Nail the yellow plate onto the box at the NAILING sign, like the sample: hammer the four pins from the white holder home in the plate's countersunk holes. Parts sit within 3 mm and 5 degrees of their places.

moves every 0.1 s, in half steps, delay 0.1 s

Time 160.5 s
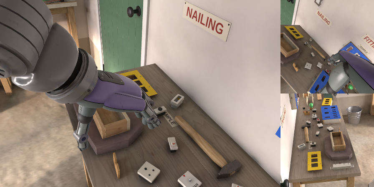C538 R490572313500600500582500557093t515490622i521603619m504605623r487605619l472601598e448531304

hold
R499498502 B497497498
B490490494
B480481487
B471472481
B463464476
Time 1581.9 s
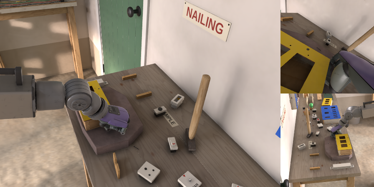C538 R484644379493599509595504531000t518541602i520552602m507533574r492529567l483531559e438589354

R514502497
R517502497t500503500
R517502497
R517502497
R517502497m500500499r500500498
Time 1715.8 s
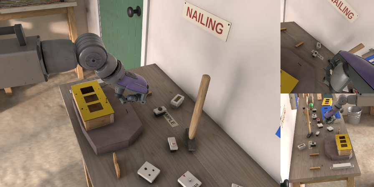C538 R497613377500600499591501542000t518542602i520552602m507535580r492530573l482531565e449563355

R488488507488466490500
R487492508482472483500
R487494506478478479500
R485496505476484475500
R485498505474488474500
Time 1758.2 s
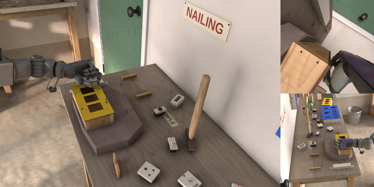C538 R467623415579517441559501580000t517543602i520551602m507533570r492529564l483531557e396603403

R501538498
R499532497
hold
R501500498500500500500
R501490498t504514490i503487489
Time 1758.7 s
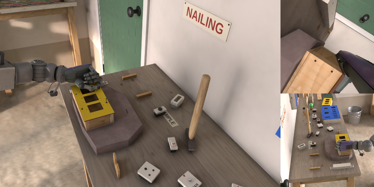C538 R467628415579517441559501580000t516544602i520551602m507533570r492529564l483531557e397607403

R501488498
R499492497
hold
hold
hold
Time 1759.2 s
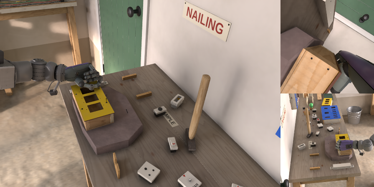C538 R467626415579517441559501580000t516543602i520551602m507533570r492529564l483531557e397606403

hold
Ri503488489
Rt504510492i503491491m500499498r499499497l500500498
Rt503505496i502495495l500500497
Rt502501498i502499497
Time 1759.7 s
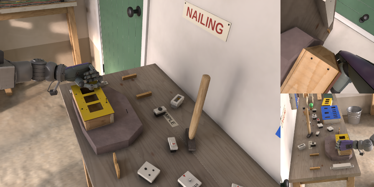C538 R467626415579517441559501580000t516543602i520551601m507532569r492528563l483531555e397606403

R499488497t502499500i501502499m500500502r500500501l500500501
R501474498t501492502i500510502m500501507r500501506l500500509
R501454498504500505500t500487503i498515504m500504516r500502513l500501514
R502438497511502509500t500487503i497514504m500504512r500502509l500501513
R502440494518504517500i498508502m499503509l500501505
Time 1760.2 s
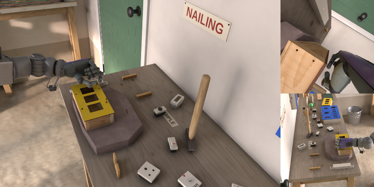C538 R467621415579519442559501580000t517533604i520563603m507534579r492529571l482531564e397601403

R502450494525506524500t501497500i499502501m499502506r499501503l500501502
R503458495527508528500r499501503l500501502
R503462495529508529500t500501499i499499500
R504462493529508529500r500501502l500501502
R504462493530508527500t500501500l500501502
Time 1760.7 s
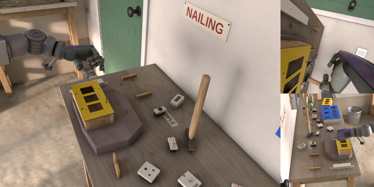C538 R467610414568547444564497577009t517528604i518567605m506536587r491531577l482532569e400582401

R504464493529508529500
R504466493529508529500t500501500
R504468493529508529500l501500501
R505472492529508529500
R505476492529508529500
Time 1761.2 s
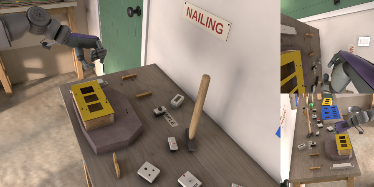C538 R468603414550575456570495571007t517529604i518567605m506536587r491532578l482533570e407566397

R505478492529508529500
R505478492530508527500
R504478491530508527500
R504480491529508529500
R505482492529508529500
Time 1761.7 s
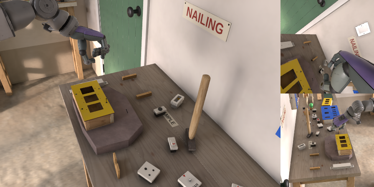C538 R468599413527593474576495565007t517529604i518567605m506536587r491532578l482532570e415555390

R507480490529508529500
R505480492529508529500
R504484493527506525500
R504488493520506520500
R502492494511504512500
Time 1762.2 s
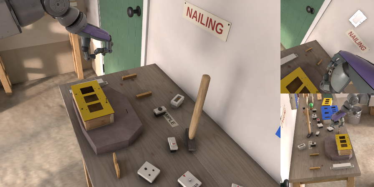C538 R469595413504600497581499559007t517529604i518567605m506536587r491532578l482532570e425549382

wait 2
R499498497
hold
B501498500
B504488500
B508473500
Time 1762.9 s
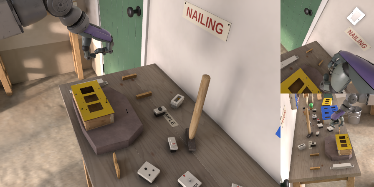C538 R469594412500600499581500558007t517529604i518567605m506536587r491532578l482532570e427548380

B512458500
B515448500
B516444500
B516447500
B513455500
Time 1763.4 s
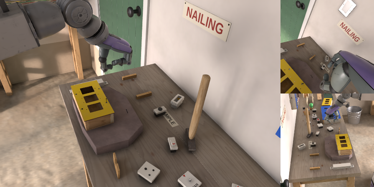C538 R486594394500600500581500558007t517529604i518567605m506536587r491532578l482532570e442548363

B509468500
B505483500
hold
hold
hold
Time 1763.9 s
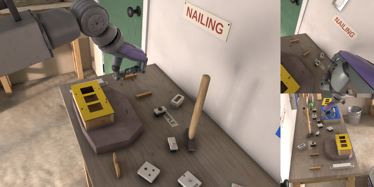C538 R494594385500600500581500558007t517529604i518567605m506536587r491532578l482532570e452548353

hold
hold
Rt507505502i499505503m500501503
Rt531518502i497528509m499516522r499506513l500501504
Rt545536493i503556501m497562536r495536537l494514522
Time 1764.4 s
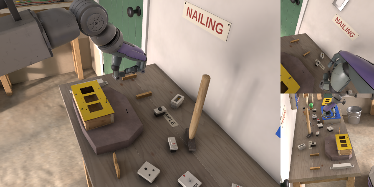C538 R494594386500600500581500558007t521532605i517570607m506537589r491532579l482532570e452548353

Rt541550480i507560489m498599514r492583532l484546531
Rt516554470i507543483m500594488r492596505l478576513
Rt495543472i508522484r497570485l484572491
Rt492524481i504506494m501515490l492538487
Rt494509492i503499501r500512490l499510492
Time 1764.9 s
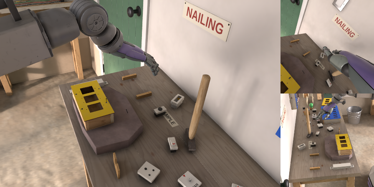C538 R494594386500600500581500558029t564598576i525637596m504645601r483631603l460610591e452548353

Rt498500501i499481512m500490508r500501499l500502498
Rt502497504i498468515m500470514r501483510l502496503
Rt504494506i498461511m500457512r502466515l505479509
Rt504495505i499468503m500460506r503460510l506468509
Ri499481499r502467502l505470504
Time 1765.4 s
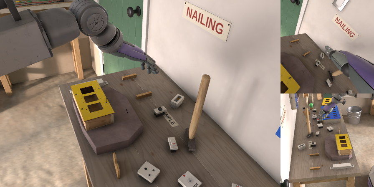C538 R494594386500600500581500558000t563598577i524602611m505609618r485613611l463601595e452548353

Rm500490498
hold
Rt503496501i498496503m500495503r502495503l501496502
Rt499493505i498496503m500495503r502495503l503497502
Rt504490505i498495503m500495503l503497502
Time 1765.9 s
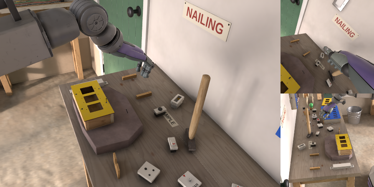C538 R494594386500600500581500558000t565595580i522587611m505591618r487586612l467577598e452548353

Rt516481506i499495503m500500502r501495503l502496502
Rt520479504i500495502l501496502
Rt519478503i500495502m500503502r500498502l501496502
Rt516476501i500495502m500504502r500502502l501496502
Rt514475500i500495502r500503502l500498502
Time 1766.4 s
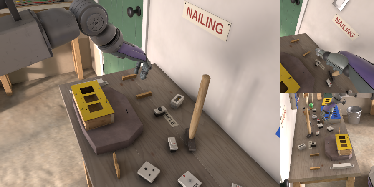C538 R494594386500600500581500558002t585569588i521580615m505591621r488581616l470571601e452548353

Rt513474499i500495502m499505501r500504501l500500501
Rt511473498i500495502m499505501r500505501l500503501
Rt509473496i499495501m500505501r500505501l500504501
Rt506475496i499497501
Rt504476495i500500501m500501500r500504501l499503501
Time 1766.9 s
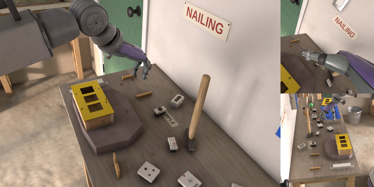C538 R494594386500600500581500558041t603529585i521572618m504598623r488588618l471573603e452548353

Rt502477494r500504501l499503501
R499500497t500481496i500502501r499504501l499503501
R499512497t499487498i500502501r499504500l500503500e500514500
R499530497t499493500i500502501r500505500l500504500e500532500
R498546499t498496502i500503501r500505500l500504500e500548500
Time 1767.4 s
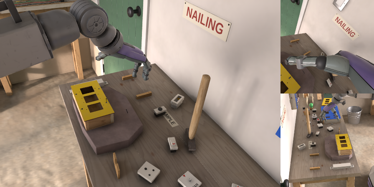C538 R494596386500600500581500558071t605500580i521574619m504599623r487594619l470577604e452549353

R498554499i500503501r500504500e498554499
R499554497t498500503i500503501r500503500l500502500e498554499
R499550497t494499506i500503501e500552500
R499540497t490497510i500503501e501544498
R498526499t488496512i500503501l500501500e500530500
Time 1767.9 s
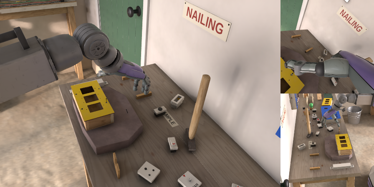C538 R493610386500600500581500558076t600498586i521578621m504599623r488599619l469581604e452562353

Rt487495512i500503501
Rt486496511i500504501
R499498497t486496510i500504500
Rt485497509i500505500l500501500
Rt485497509i500505500
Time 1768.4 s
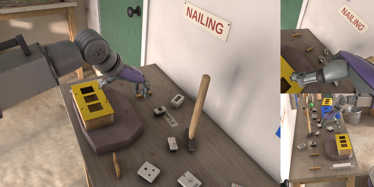C538 R493612386500600500581500558086t579491604i521584622m504599623r488599619l469582604e452565353

R501498496t484497508
R503494488505502503500t484498507i500503500
R507486476512506508500t483498506i500504500l500501500
R513478458521510512500t483499506i500504500
R517474444528512516500t483499505i500505499
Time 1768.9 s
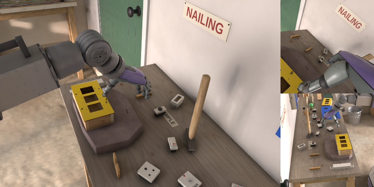C538 R494610383497600505583500556093t554487616i521591622m504599623r488599619l469583604e453565350

R522474438531514518500t482500504i500506499l500501500
R523476439533514519500t483501503
R525478444533512519500t482501502
R528482447533508519500t482501501l500501500
R527488451534506518500t486501500
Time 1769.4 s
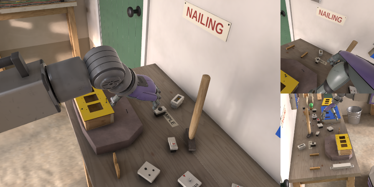C538 R499604370484593532588499547093t526488621i521597621m504599623r488599619l469584604e461563331

R531490453536506519500
R531494456536504519500t497500500l500501500
R532498459536502519500
R532500462536502519500l500501500
R531502463536502519500l500501500
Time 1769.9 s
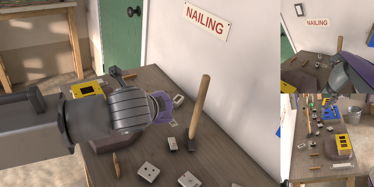C538 R507602360472576559590500544093t516488621i521598621m504599623r488599619l469586604e472569313

R533502464537502517500l500501500
R533504464537500517500l500501500
R534504467537500517500l500502500
R535504468536500519500
R539504473534500518500l500502499
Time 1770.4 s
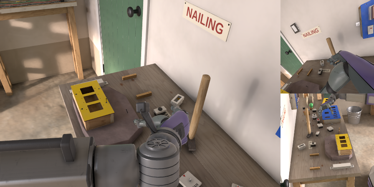C538 R515602353462549579590500543093t516488622i521598621m504599623r488599619l469588604e483580299

R546506478535500516500l500503499
R559510491535500516500
R568512502534500518500l500501500
R580512517531500515500l500501500
R584514529526502512500
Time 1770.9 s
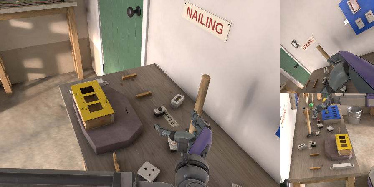C538 R529604350457518588590500544093t516488622i521598621m504599623r488599619l468591603e499595292

R583516538521502509500l500502499
R576518541518502509500l499503499
R551520546513502506500
R526524551507502504500
R505520544l500502499
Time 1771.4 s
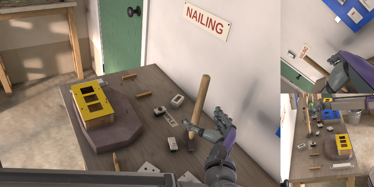C538 R547608360457501590590500543093t516488622i521598621m504599623r488599619l467595602e518607300

R497514534500500500500
R495508518
hold
hold
hold
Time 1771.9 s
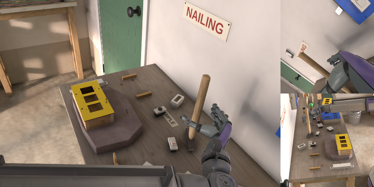C538 R547611366457500590590500543093t516488622i521598621m504599623r488599619l468596601e519610306

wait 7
R492504509
R488510521
R482516534
R481520540
R481520540
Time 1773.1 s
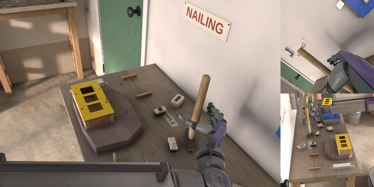C538 R545614371457500590590500543093t516488622i521598621m504599623r488599619l468596601e517612310

R482516538
R485512531
R485510526
R486510524
R486508524
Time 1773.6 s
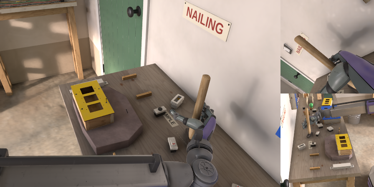C538 R541618380457500590590500543093t516488622i521598621m504599623r488599619l468596601e514616317

R487508520
R488506518
hold
hold
hold
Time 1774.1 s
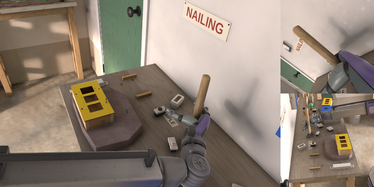C538 R539620384457500590590500543093t516488622i521598621m504599623r488599619l468596601e511618322

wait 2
Ri500491502m500486500r499492501l499492503
Ri501487502m500487501r499486502l495488504
Ri503488502m498494502r496486502l492490503
Ri503486501m500486498r497486501l493487502
Ri502486500m501486498r499486500l497488501
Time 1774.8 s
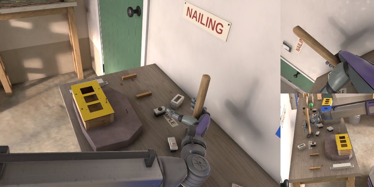C538 R539620384457500590590500543083t516488622i523585623m503588624r485586621l461585605e511618322

Ri501486500m502486498r501486499l500489501
Ri500487499m501487497r502487498l503491500
Ri499487498m500487496r502487497l503491500
Ri498487497m500487496r502487497l503491499
Ri498487497m500488495r502487496l502491499
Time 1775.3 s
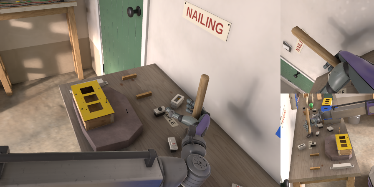C538 R539620384457500590590500543061t516488622i524563622m504564619r486565619l462569606e512618322

R498498499i498487496m500488494r501488495l502491498
Ri499489496m500489493r501488495l502491498
Ri499494497m500489493r501489494l502491497
Ri499496498m501490492r502489493l502492497
Ri499497498m501490492r502489493l501492496
